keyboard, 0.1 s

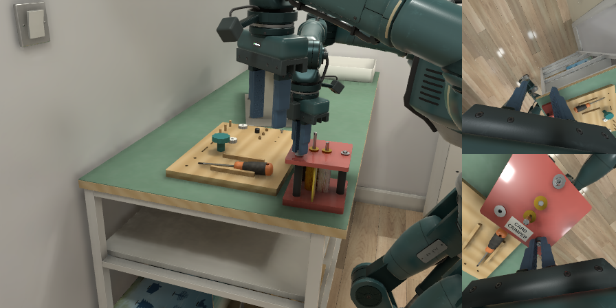R 161 374 934, 1 100 0, 60 0 -80, 10. L 58 205 646, 0 100 1, -53 0 85, 46. Base. Camera 1310, 1 39 92, 100 -1 0

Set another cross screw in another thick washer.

R> f2 x9
